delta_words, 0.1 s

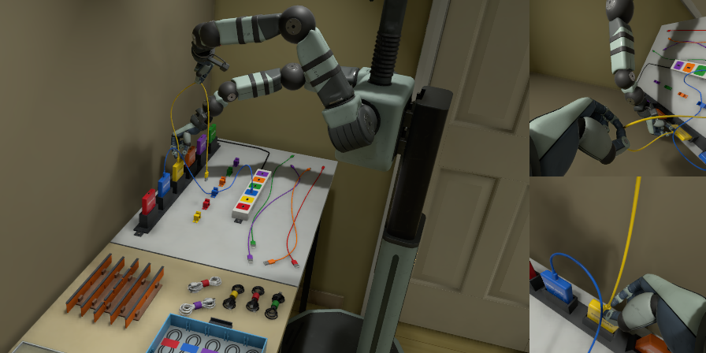R -211 818 1664, -2 87 -49, -96 12 25, 3, tips 13 28 104, 13 50 105, 6 38 53, -8 36 47. L -148 535 1594, -32 94 8, -24 0 -97, 0, tips 15 -33 91, 16 -44 92, 6 -38 53, -8 -36 47. Base. Camera 945, 4 46 89, 100 -10 0

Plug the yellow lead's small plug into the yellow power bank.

R right 7 up 14 away 8 open 11t500493500i499509499m500499505r500498505 L right 0 tipaway 0t501493496i501507496m500501501r500501501 B500500500
